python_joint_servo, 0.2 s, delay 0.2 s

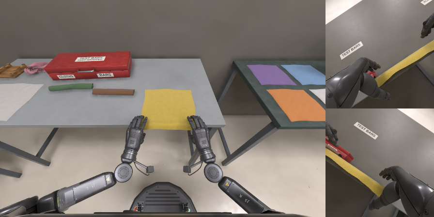R joints -11 35 -36 115 -95 -34 114, 407 -142 855, 85 18 -50, 49 10 87, 88, tips 15 -4 125, 21 99 126, 4 98 125, -12 99 122, -27 99 105. L joints 8 39 -63 114 -83 -54 107, 407 95 856, 85 -18 -50, -49 10 -87, 82, tips 15 1 126, 21 -95 127, 4 -98 125, -12 -99 122, -28 -98 106. Torso joints 310. Base. Head 0 49. Camera 80 0 1397, 64 0 -77, 0 -100 0
right.servo_j([-0.190, 0.611, -0.633, 2.001, -1.659, -0.598, 1.994])
right.gripper.move(0.088)
right.move_thumb(0.015, -0.004, 0.125)
right.move_index(0.021, 0.099, 0.126)
right.move_middle(0.004, 0.098, 0.125)
right.move_ring(-0.012, 0.099, 0.122)
right.move_little(-0.027, 0.099, 0.105)
left.servo_j([0.137, 0.687, -1.094, 1.985, -1.443, -0.941, 1.865])
left.gripper.move(0.082)
left.move_thumb(0.015, 0.001, 0.126)
left.move_index(0.021, -0.095, 0.127)
left.move_middle(0.004, -0.098, 0.125)
left.move_ring(-0.012, -0.099, 0.122)
left.move_little(-0.028, -0.098, 0.106)
torso.move(0.310)
base.move(0.000, 0.000, 0.000)
head.move(0.000, 0.849)

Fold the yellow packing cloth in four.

right.servo_j([-0.126, 0.613, -0.684, 1.915, -1.827, -0.678, 2.175])
right.gripper.move(0.069)
right.move_thumb(0.015, 0.007, 0.124)
right.move_index(0.021, 0.090, 0.125)
right.move_middle(0.004, 0.089, 0.125)
right.move_ring(-0.012, 0.090, 0.122)
right.move_little(-0.027, 0.089, 0.109)
left.servo_j([0.163, 0.665, -1.102, 1.902, -1.575, -0.964, 1.994])
left.gripper.move(0.073)
left.move_thumb(0.015, -0.003, 0.124)
left.move_index(0.021, -0.088, 0.125)
left.move_middle(0.004, -0.090, 0.125)
left.move_ring(-0.012, -0.090, 0.122)
left.move_little(-0.028, -0.092, 0.108)
